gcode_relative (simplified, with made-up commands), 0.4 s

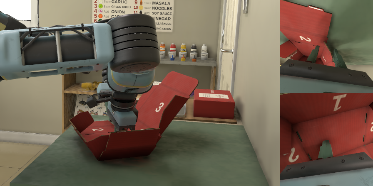R 470 6 815, -1 23 -97, -4 97 23, 0. L 533 208 839, 2 -62 -79, 100 3 0, 46. Base. Camera 160 -1016 1192, 33 92 -20, 94 -33 4

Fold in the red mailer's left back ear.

T2 G91 G1 X-36.1 Y-14.2 Z8.3 A-1.6 B-5.2 C0.1 S45.9
